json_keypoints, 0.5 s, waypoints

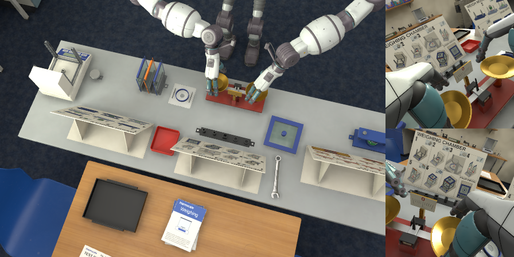R 742 37 130, 2 26 -96, 100 -9 0, 117, tips 21 -9 153, 29 128 154, 6 128 155. L 739 224 147, -6 -20 -98, -95 32 -1, 119, tips 22 14 152, 30 -130 154, 5 -130 154. Base. Camera 1622 269 1933, -32 -15 -94, -28 96 -6
{"right": {"points": [739.3, 5.7, 245.5, 674.2, 43.4, 129.7, 810.3, 31.3, 129.9], "thumb": [21.3, -9.5, 153.1], "index": [29.4, 127.6, 154.2], "middle": [6.3, 127.5, 154.6]}, "left": {"points": [746.1, 247.3, 264.3, 673.0, 245.7, 146.4, 804.8, 201.5, 147.3], "thumb": [21.8, 13.6, 151.7], "index": [30.1, -129.8, 153.5], "middle": [5.3, -129.9, 154.5]}, "base": [0.0, 0.0, 0.000]}

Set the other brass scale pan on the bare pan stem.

{"right": {"points": [738.7, 5.8, 264.3, 672.8, 43.1, 148.2, 811.3, 30.8, 148.8], "thumb": [21.3, -13.3, 152.4], "index": [30.3, 129.6, 153.2], "middle": [6.4, 130.4, 154.4]}, "left": {"points": [746.0, 247.7, 263.9, 673.0, 246.1, 146.0, 804.8, 201.9, 146.9], "thumb": [22.0, 14.4, 151.7], "index": [30.0, -129.8, 153.7], "middle": [5.4, -130.1, 154.4]}, "base": [0.3, 0.3, 0.000]}
